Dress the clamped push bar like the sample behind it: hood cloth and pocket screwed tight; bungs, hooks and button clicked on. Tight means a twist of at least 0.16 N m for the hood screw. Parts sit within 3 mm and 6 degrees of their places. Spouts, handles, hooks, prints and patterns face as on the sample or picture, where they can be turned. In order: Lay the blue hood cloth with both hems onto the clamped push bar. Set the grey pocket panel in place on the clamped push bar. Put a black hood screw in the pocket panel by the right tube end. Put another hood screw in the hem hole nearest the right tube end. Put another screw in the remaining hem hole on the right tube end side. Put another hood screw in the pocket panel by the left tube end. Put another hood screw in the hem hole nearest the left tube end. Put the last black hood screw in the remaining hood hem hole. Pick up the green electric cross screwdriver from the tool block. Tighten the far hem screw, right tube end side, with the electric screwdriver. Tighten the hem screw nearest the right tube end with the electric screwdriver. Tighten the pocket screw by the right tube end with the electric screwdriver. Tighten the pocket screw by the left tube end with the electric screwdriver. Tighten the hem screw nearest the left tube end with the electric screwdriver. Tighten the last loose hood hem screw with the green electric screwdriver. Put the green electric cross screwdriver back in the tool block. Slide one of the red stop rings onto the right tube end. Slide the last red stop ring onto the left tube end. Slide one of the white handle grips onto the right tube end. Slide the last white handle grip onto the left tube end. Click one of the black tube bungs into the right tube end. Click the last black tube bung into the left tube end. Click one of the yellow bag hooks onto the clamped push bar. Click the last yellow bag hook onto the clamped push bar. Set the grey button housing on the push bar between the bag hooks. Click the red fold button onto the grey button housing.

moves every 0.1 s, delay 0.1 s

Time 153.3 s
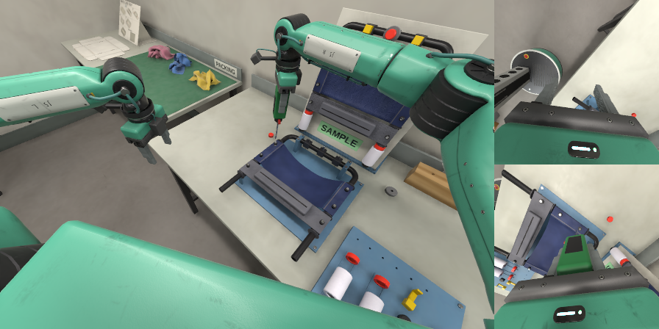C551 R530597390500600499499501600042e586542314 L437605345500600500526500597072e356548300 E515551

R506500502
R503501500
R502501499500501500500
hold
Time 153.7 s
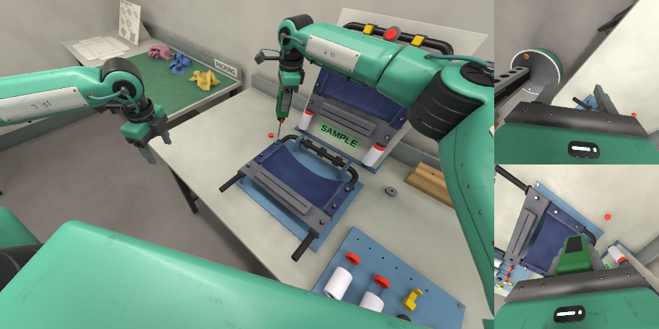C551 R532598392500600500499500600042e586543314 L437605345500600500526500597072e356548300 E515551

hold
hold
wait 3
R498505499
R496511498501500500500
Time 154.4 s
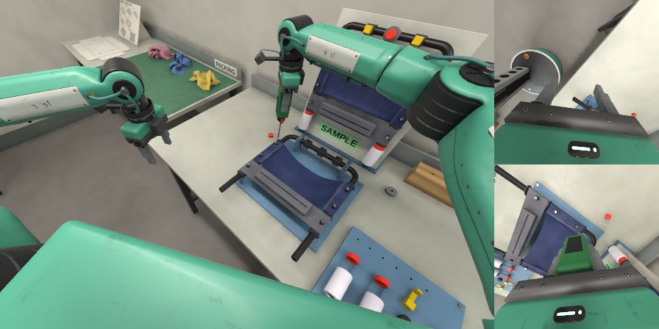C551 R531599392500600499500501600042e585544315 L437605345500600500526500597072e356548300 E515551

R497512498
R499509498
R500508498
R500506498
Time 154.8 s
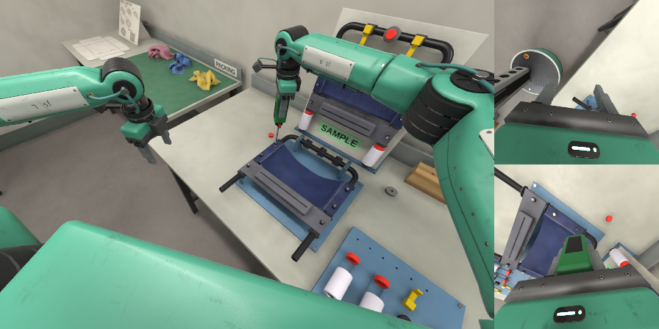C551 R530604392500600500500500600042e585546315 L437605345500600500526500597072e356548300 E515551

R501504499
R501504499
hold
hold
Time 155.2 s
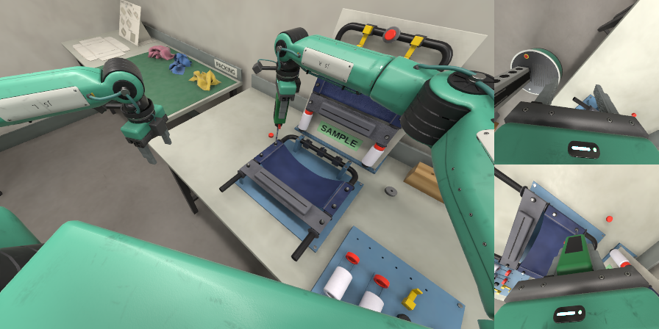C551 R531604392500600500499500600042e585547315 L437605345500600500526500597072e357548300 E515551

hold
hold
hold
hold
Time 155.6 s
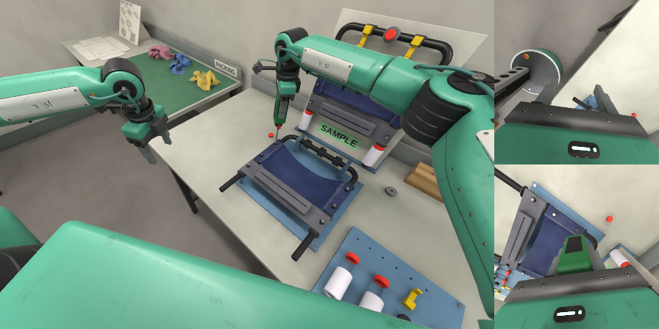C551 R531604392500600500499500600042e585547315 L437605345500600500526500597072e357548300 E515551

hold
hold
hold
hold
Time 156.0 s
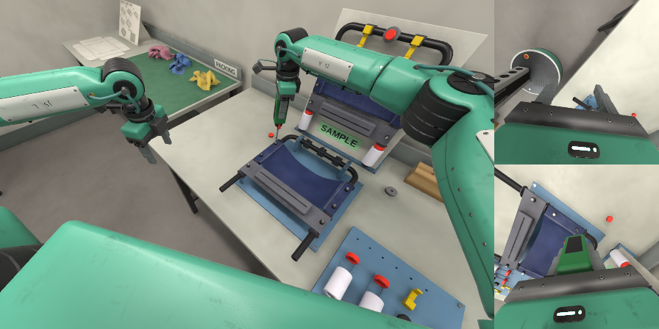C551 R531604392500600500499500600042e585547315 L437605345500600500526500597072e357548300 E515551

hold
hold
hold
hold
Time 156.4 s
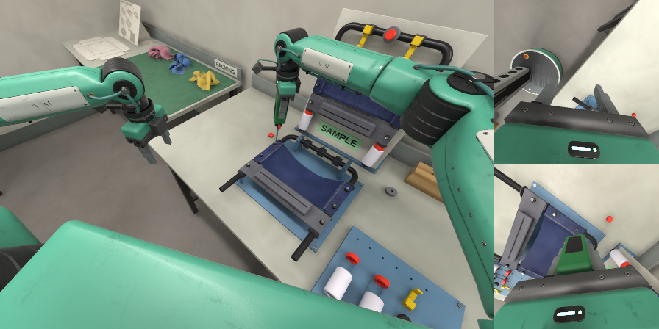C551 R530604392500600500499500600042e585547315 L437605345500600500526500597072e356548300 E515551

R501504499
hold
hold
hold
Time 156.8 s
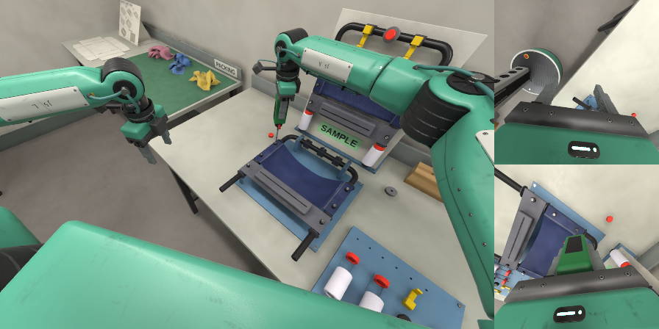C551 R531605392500600500499500600042e585547315 L437605345500600500526500597072e357548300 E515551

hold
hold
hold
hold
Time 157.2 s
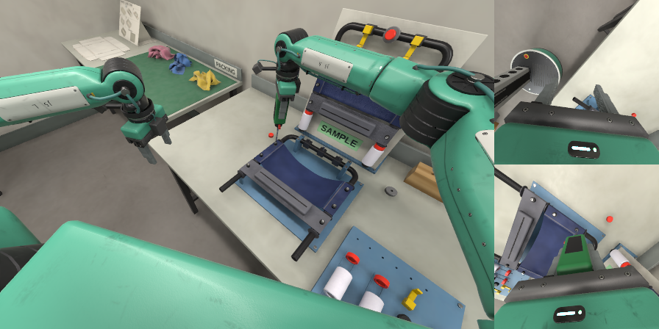C551 R531605392500600500499500600042e585547315 L437605345500600500526500597072e357548300 E515551

hold
hold
hold
hold
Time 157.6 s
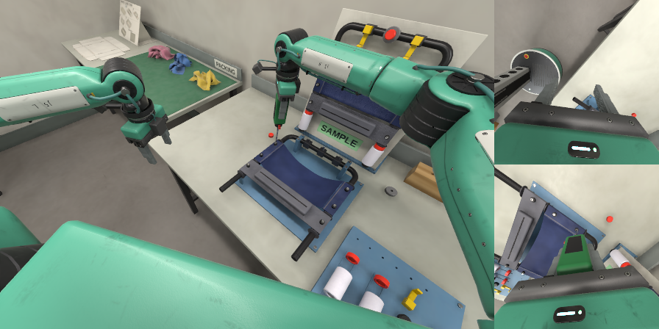C551 R531605392500600500499500600042e585547315 L437605345500600500526500597072e357548300 E515551

hold
hold
R501503498
hold
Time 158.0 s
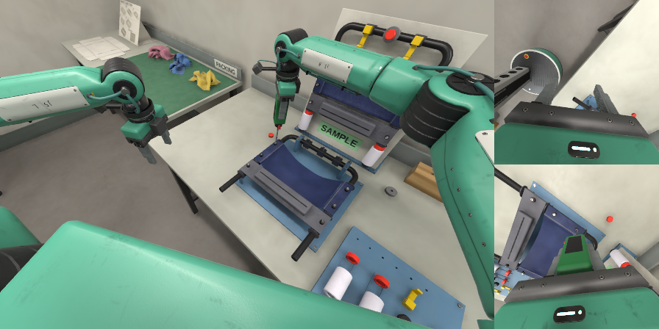C551 R531605392500600500499500600042e585547315 L437605345500600500526500597072e357548300 E515551

R501503499
hold
hold
hold
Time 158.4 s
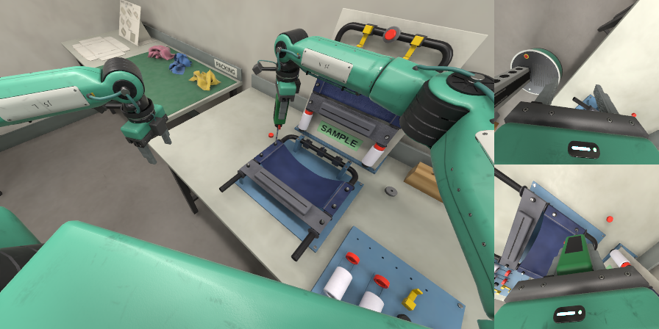C551 R531605392500600500499500600042e585547315 L437605345500600500526500597072e356548300 E515551

hold
hold
hold
R501503499
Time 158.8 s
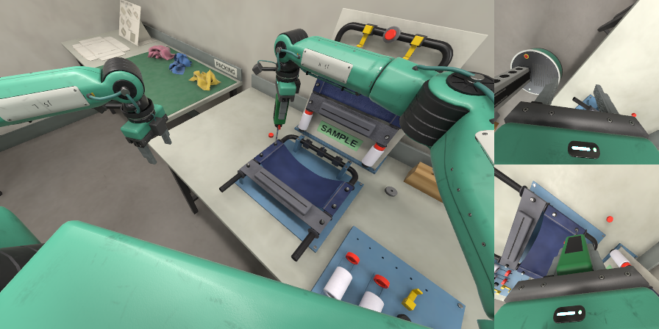C551 R530605392500600500499500600042e585547315 L437605345500600500526500597072e356548300 E515551

hold
hold
hold
hold
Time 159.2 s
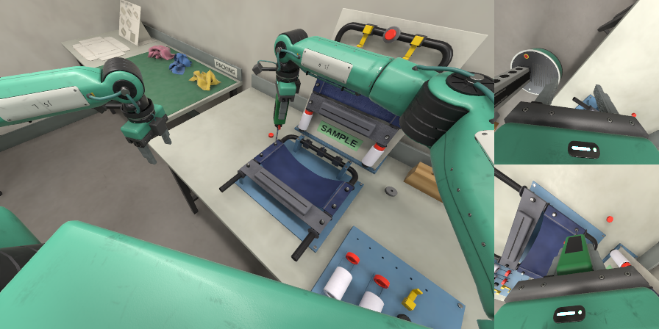C551 R531605392500600500499500600042e585547315 L437605345500600500526500597072e356548300 E515551

R501503498
hold
hold
hold
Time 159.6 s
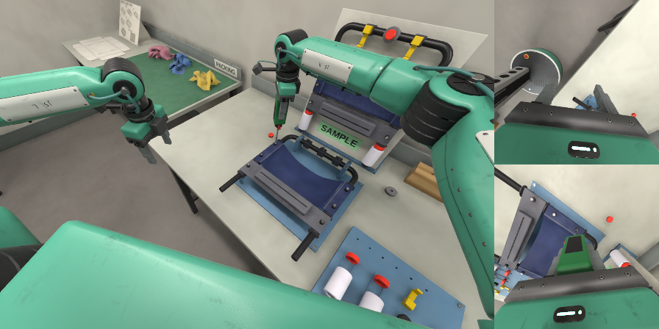C551 R531605392500600500499500600042e585547315 L437605345500600500526500597072e356548300 E515551

hold
hold
hold
hold
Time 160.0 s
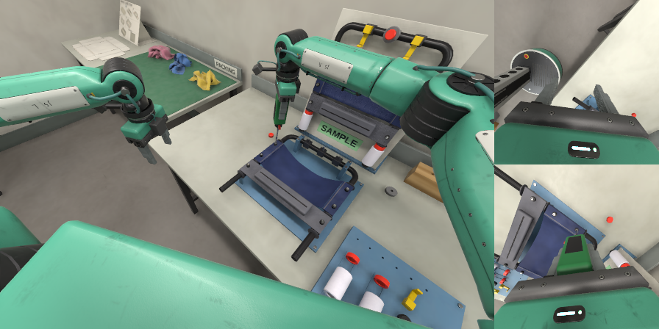C551 R531605392500600500498500600042e585547315 L437605345500600500526500597072e356548300 E515551

hold
R501496499500501500500
R502486498
R506471496500503500500
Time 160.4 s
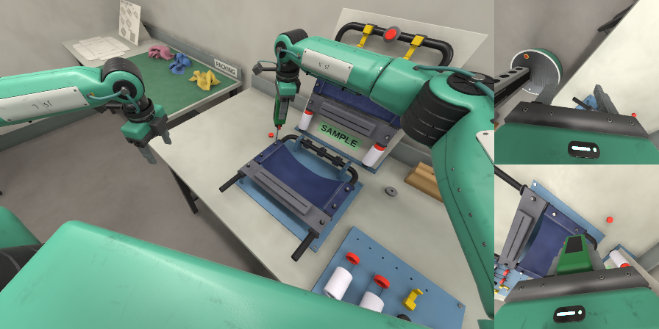C551 R531605391500600500498500600042e586547314 L437605345500600500526500597072e356548299 E515551

R513458492501506500500
R529455482501508499500
R501493491501500500500
hold
